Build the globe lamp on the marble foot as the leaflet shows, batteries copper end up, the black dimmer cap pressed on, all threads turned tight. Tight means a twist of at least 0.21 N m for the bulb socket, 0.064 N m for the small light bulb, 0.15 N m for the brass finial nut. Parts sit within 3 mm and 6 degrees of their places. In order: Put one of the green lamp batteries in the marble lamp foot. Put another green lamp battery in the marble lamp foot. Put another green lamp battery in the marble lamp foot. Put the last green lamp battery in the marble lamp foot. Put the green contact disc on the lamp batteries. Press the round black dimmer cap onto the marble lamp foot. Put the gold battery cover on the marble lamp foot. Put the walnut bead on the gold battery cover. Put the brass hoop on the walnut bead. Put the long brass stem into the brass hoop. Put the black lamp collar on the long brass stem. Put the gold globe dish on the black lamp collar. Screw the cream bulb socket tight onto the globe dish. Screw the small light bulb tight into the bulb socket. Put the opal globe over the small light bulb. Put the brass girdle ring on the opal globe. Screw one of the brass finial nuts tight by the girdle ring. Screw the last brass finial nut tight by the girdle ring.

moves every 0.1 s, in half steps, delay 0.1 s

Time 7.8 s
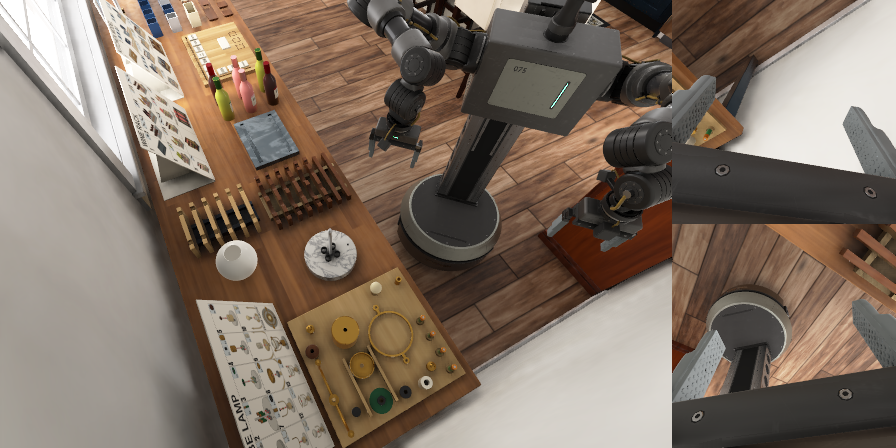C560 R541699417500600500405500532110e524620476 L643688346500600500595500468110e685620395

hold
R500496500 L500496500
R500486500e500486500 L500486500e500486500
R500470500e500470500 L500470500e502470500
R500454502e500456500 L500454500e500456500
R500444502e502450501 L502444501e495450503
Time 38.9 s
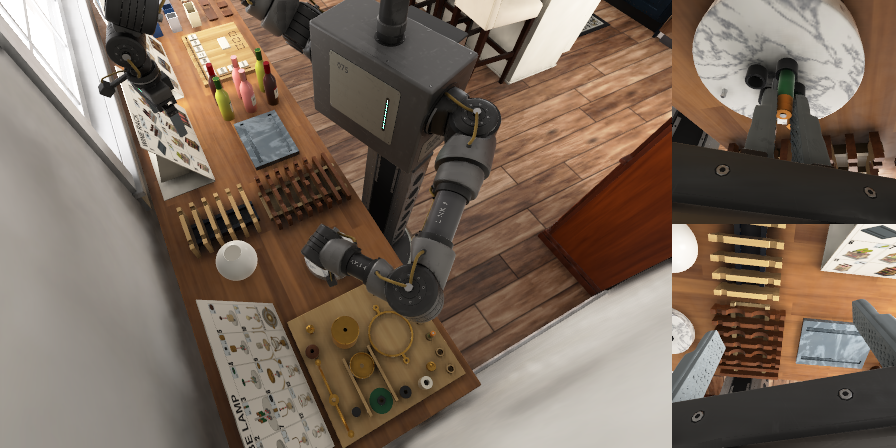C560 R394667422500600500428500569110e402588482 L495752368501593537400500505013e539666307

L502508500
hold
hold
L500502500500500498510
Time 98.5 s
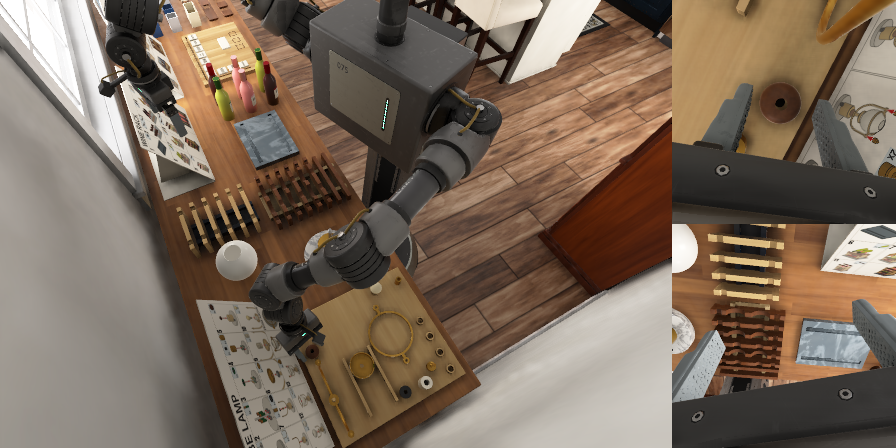C560 R394668422500600500428500569110e403588482 L484759296527591470426500433053e511654322

L502532500
L500514500
hold
L500500500
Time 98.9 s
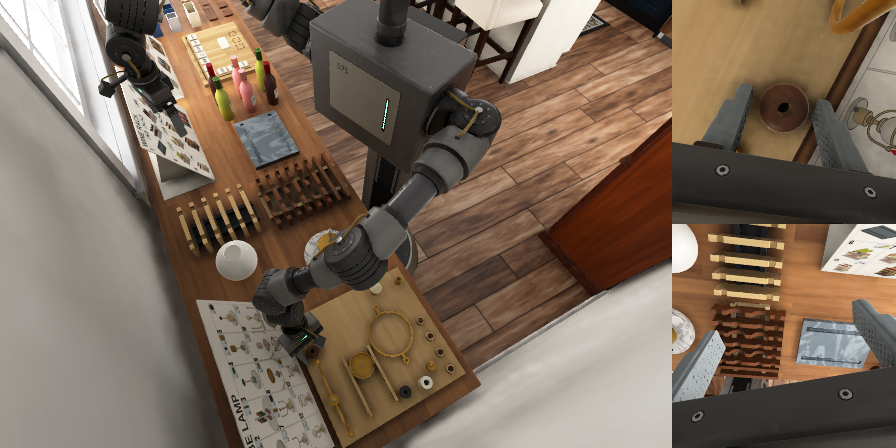C560 R394667421500600500428500569110e403588482 L485765295528591470426500433053e510661324

L500500502500500500460
L500502500500500500460
L500502500500500500460
L500502500500500500460
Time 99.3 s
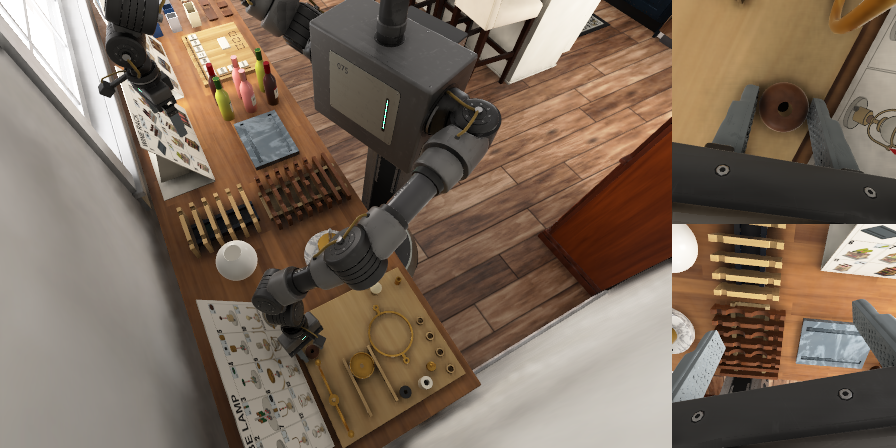C560 R394667421500600500428500569110e403588482 L485765295528591470426500433040e510661324

L500500500500500500490
L500500500500500500490
L500500500500500500490
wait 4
L502488500
L503474503
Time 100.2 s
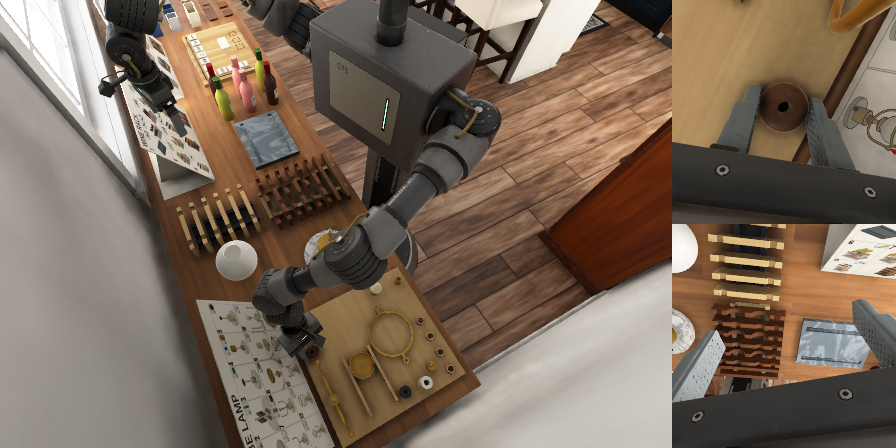C560 R394667422500600500428500569110e403588482 L485765296528591470426500433039e510662324

L504452516500496502500
L506438534500492500500
L510426557500488500500
L512424575502484500500e499428494
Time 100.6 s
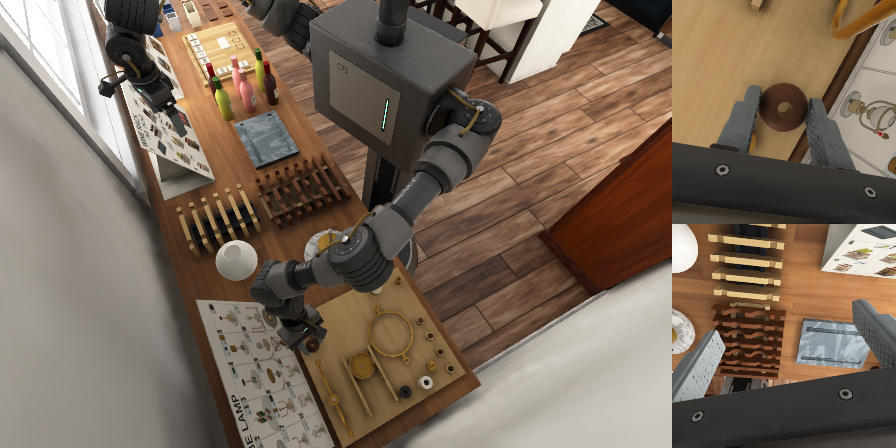C560 R394667421500600500428500569110e403588482 L485755300528591470428499431039e512655320

Re500500500 L514422583502480500500e487418505
L515422587501480498500e478410520
L515424589501480498500e479416524
L515424589501480498500e478416530
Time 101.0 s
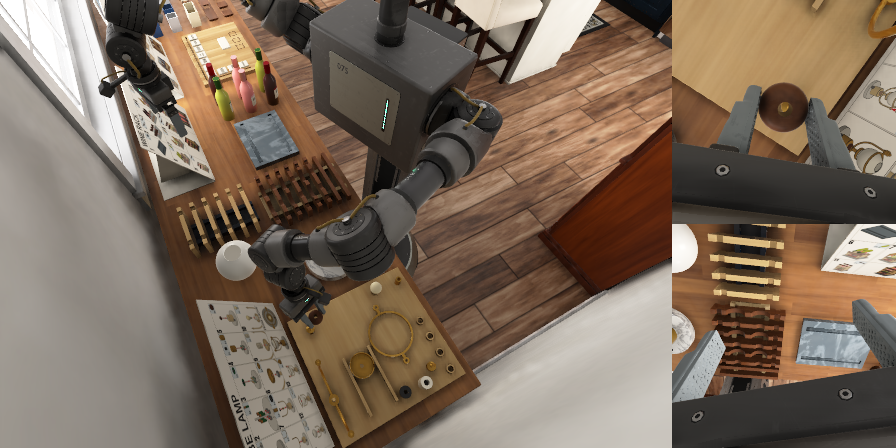C560 R394668422500600500428500569110e403588482 L488740316531592474437499423039e511639321

L516430593501480498500e482428529
L517436597501480498500e483434533
L518442601501480498500e484438535
L517448603501480498500e483452533
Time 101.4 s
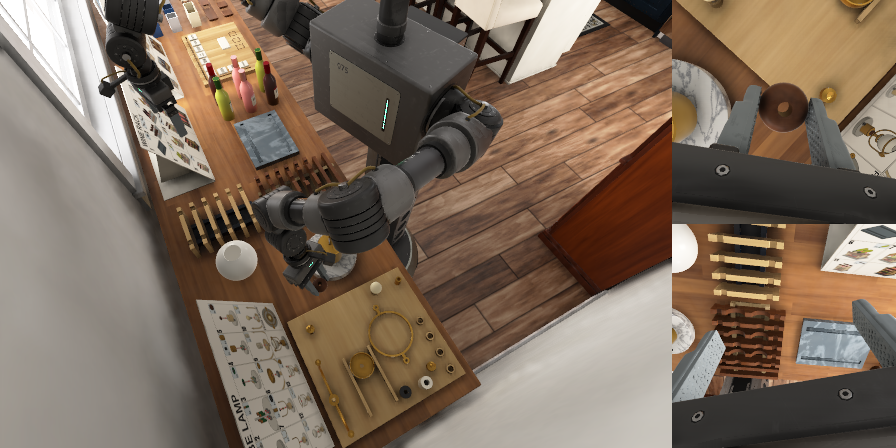C560 R394668421500600500428500569110e403588482 L491727334534591478448500415039e508624326

L518454607500480498500e480456538
L518460607500480498500e476462545
L518464607502480500500e479466542
L515468603502480500500
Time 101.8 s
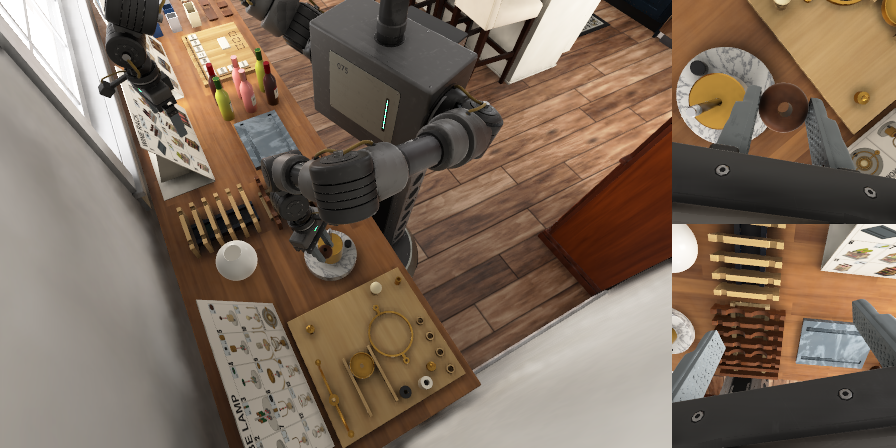C560 R394667421500600500428500569110e403588482 L495718355537591483459499409039e504615334

L513480587502484500500
L510494566501488498500
L508508539
L502516518
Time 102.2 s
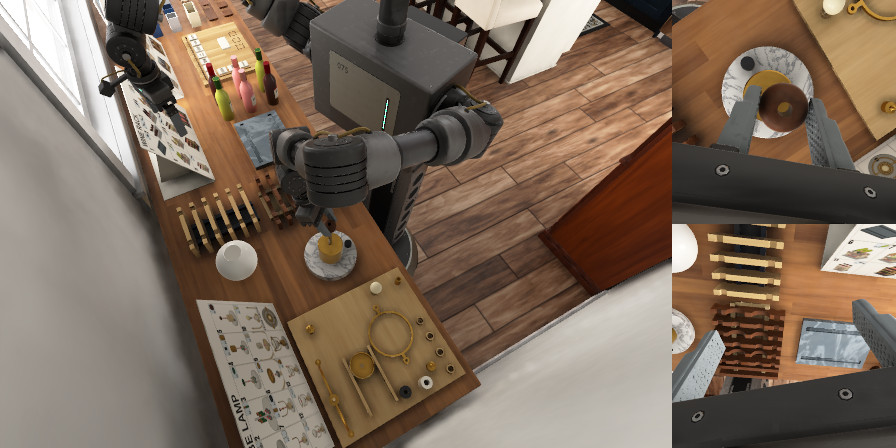C560 R394667422500600500428500569110e403588482 L497714371539591487468500405039e500613340

hold
L500506500
hold
hold
hold
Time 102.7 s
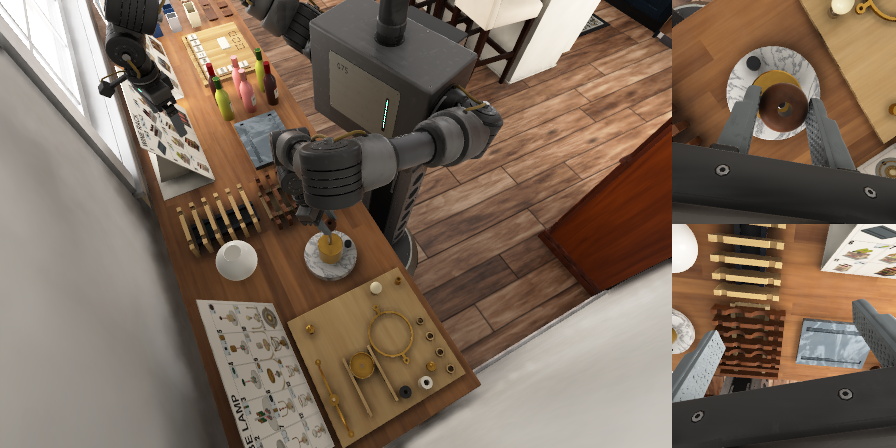C560 R394667421500600500428500569110e403588482 L497717372539591487469500405039e499615341

L502502500
L502504500
L502508500502498500500
L500510500
L500510500504500499500
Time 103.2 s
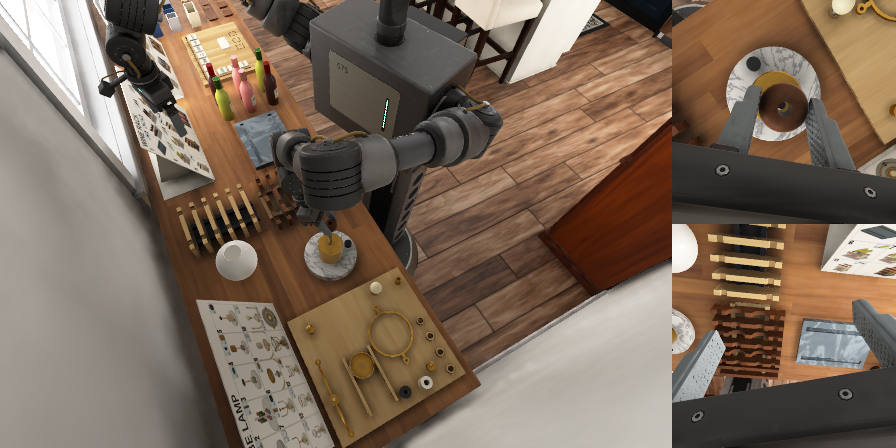C560 R394667422500600500428500569110e403588482 L498717372540591488469501405039e499616340

L500510500
L500510500
L500510500502500500500
L500510500
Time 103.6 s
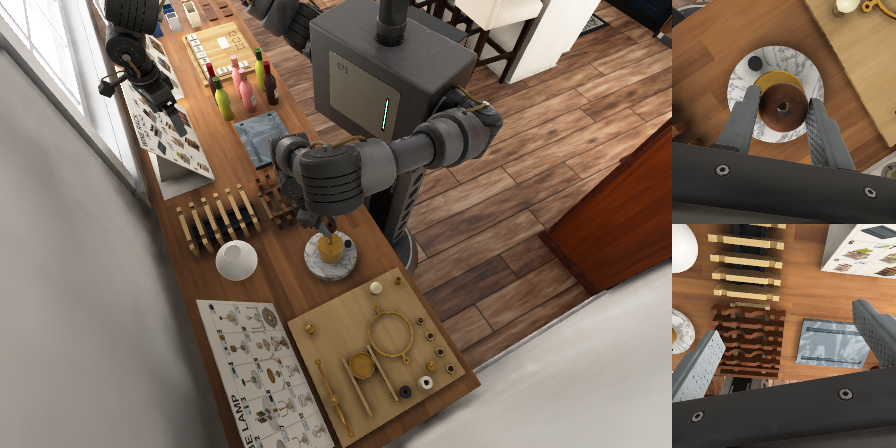C560 R394667421500600500428500569110e403588482 L498719372540591490469503405039e499618340

L501510498
L501510498
L500510500
L500512500
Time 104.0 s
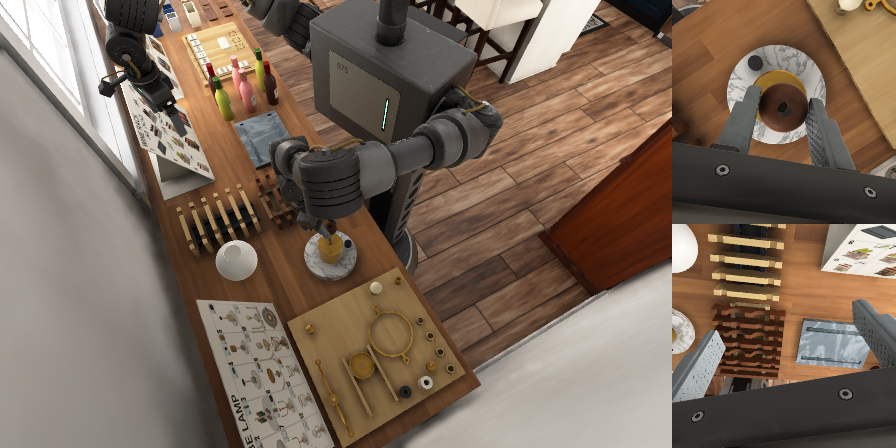C560 R394667422500600500428500569110e403588482 L498721372540591490469504405039e498620339

L500512500
L500510500
L500510500499500502500
L500508500
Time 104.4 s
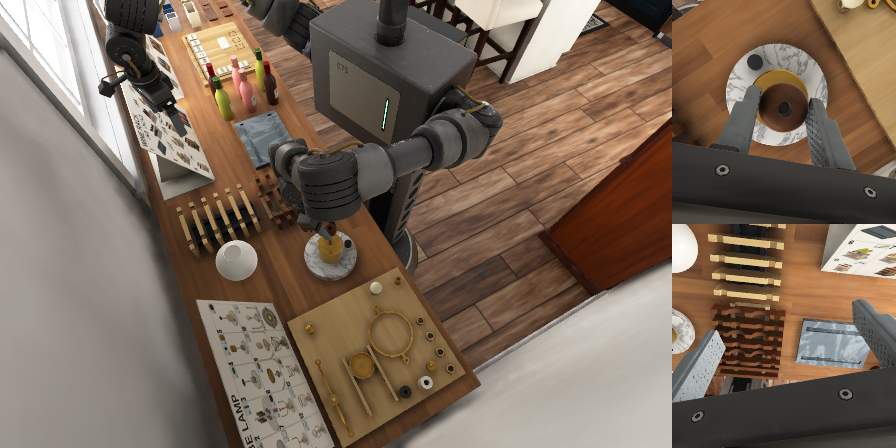C560 R394667422500600500428500569110e403588482 L498724372540591490469504405039e498622339

hold
hold
hold
L500512500498500500500
L502526500496500501500
